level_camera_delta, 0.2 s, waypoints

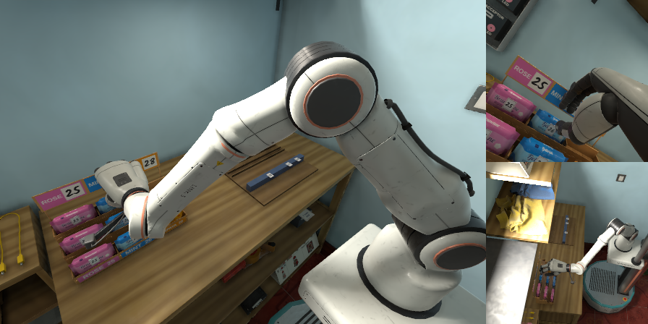R -378 490 503, -43 76 48, -51 -65 56, 26, tips 22 43 176, 33 89 178, 9 91 177, -14 60 81, -32 60 73. Base. Camera 1493, 2 59 81, 100 -4 0

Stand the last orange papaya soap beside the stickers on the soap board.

R516487497497500497505t500496500i500505500m500503500r500500507l502497508 B500500500
